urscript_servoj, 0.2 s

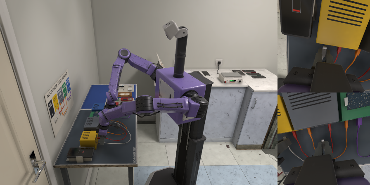R joints 124 36 36 115 -72 -59 104, 476 -196 99, 17 -6 -98, -33 -94 0, 11. L joints 102 -5 47 69 -51 -56 60, 557 -49 50, 16 -7 -98, -34 -94 1, 15. Torso joints 813. Base. Camera 674 988 944, -30 -83 -46, -94 34 0
servoj([2.1701, 0.6285, 0.6265, 2.0127, -1.2505, -1.0249, 1.8149]) # right
rq_move(224) # right
servoj([1.7837, -0.0932, 0.8210, 1.1988, -0.8875, -0.9850, 1.0396]) # left
rq_move(215) # left
set_torso([0.813])
set_base([0.000, 0.000, 0.0000])

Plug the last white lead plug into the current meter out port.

servoj([2.1549, 0.6096, 0.6342, 1.9981, -1.2509, -1.0178, 1.8123]) # right
rq_move(254) # right
servoj([1.7634, -0.1068, 0.8270, 1.1479, -0.8749, -1.0009, 1.0159]) # left
rq_move(255) # left
set_base([0.000, 0.000, 0.0004])
